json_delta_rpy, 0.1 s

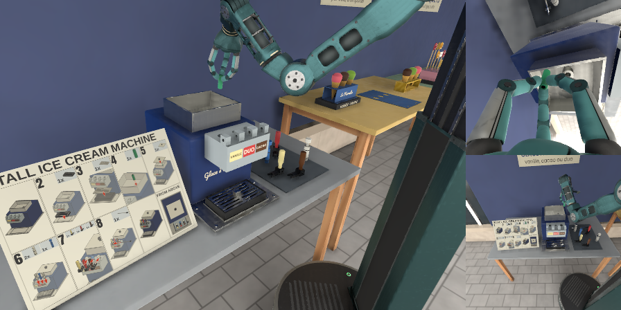R 536 -256 1085, 20 -13 -97, 6 99 -12, 9, tips 0 -12 151, 12 7 151, -11 7 151. Base. Camera 432 731 1312, 4 -88 -47, -100 -8 5

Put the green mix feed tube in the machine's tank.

{"arm": {"position": {"x": 3.4, "y": 16.3, "z": -8.9}, "rotation": {"roll": 0.5, "pitch": 0.4, "yaw": 1.9}, "grip": 0.19}}
